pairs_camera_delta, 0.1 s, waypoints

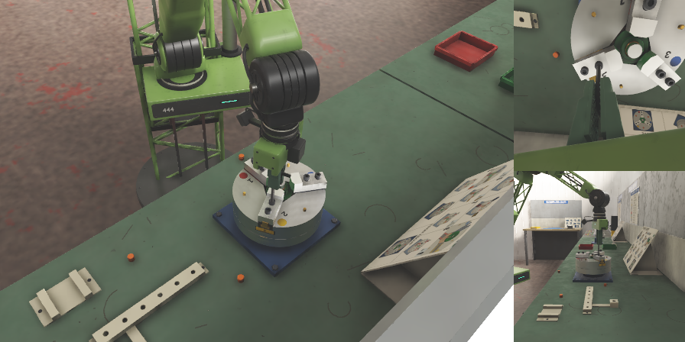R 36 29 881, -3 70 71, 44 -63 63, 6. Base. Camera 838, 2 -70 -72

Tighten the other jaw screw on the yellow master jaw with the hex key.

position x=+0 y=-3 z=-4 rotation rx=+0.6 ry=-2.5 rz=-2.5 grip=-6 | base forward=+0 left=+0 turn_left=+0.0
